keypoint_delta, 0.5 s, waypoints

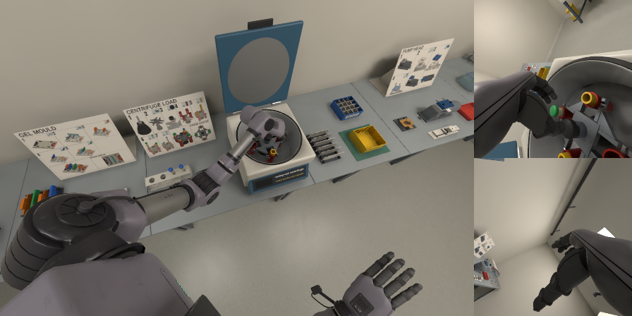R 394 537 -80, 90 24 35, 0 -83 56, 96, tips 15 -12 123, 26 105 124, 5 106 125, -16 106 122, -40 102 103. L 179 690 448, 11 94 32, -98 6 18, 46, tips 15 -16 124, 23 -77 125, 5 -78 125, -11 -40 66, -27 -38 59. Base. Camera 930, 0 90 43, 100 0 0

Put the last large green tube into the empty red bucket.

R500500500i500500500r500500500 L477483503499515434491509465t500500500i500500500m500500500r500500500l500500499 B500500500
